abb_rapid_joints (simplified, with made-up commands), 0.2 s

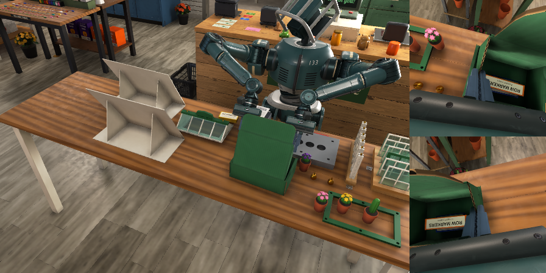R joints 122 35 -123 110 -110 60 85, 549 -151 167, 62 -3 -79, -5 -100 0, 2. L joints 120 22 -120 101 -106 58 83, 564 68 168, 61 -3 -79, -6 -100 -1, 2. Torso joints 360. Base. Camera 1557 82 960, -73 -29 -62, -37 93 0
T_ROB_R: MoveAbsJ [122.1,34.8,-122.8,110.2,-109.8,60.4,84.7], v10, fine, tool0;
T_ROB_R: g_MoveTo 1.7;
T_ROB_L: MoveAbsJ [119.6,22.0,-120.0,101.4,-105.8,57.8,82.5], v10, fine, tool0;
T_ROB_L: g_MoveTo 1.8;
Set_torso [359.7];
Set_base [0.0,0.0,0.0];

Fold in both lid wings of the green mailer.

T_ROB_R: MoveAbsJ [119.1,35.4,-126.3,119.8,-131.6,63.2,104.5], v200, fine, tool0;
T_ROB_R: g_MoveTo 0.1;
T_ROB_L: MoveAbsJ [118.0,21.6,-124.3,111.6,-128.7,60.3,104.9], v300, fine, tool0;
T_ROB_L: g_MoveTo 0.0;
